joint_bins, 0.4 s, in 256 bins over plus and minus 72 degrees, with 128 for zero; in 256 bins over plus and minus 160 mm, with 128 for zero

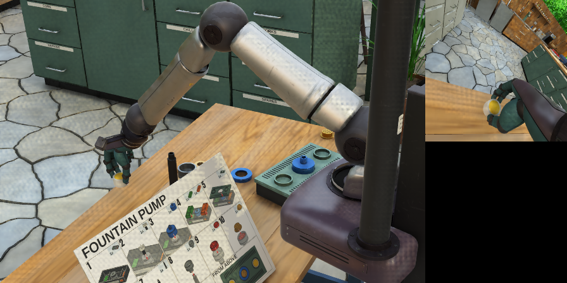R joints -14 59 0 79 117 -13 -101, 698 126 87, 0 0 -100, 99 -12 0, 31, tips 14 23 124, 24 69 126, 5 69 125, -9 35 65, -19 35 60. Torso joints 743. Base. Camera -495 982 1017, 61 -61 -50, -73 -68 -4

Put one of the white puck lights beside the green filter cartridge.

121 106 107 163 123 162 117 44 128 128 128 128 128 128 128 128 128 128 128 128 128 128 128 127 128 128 128
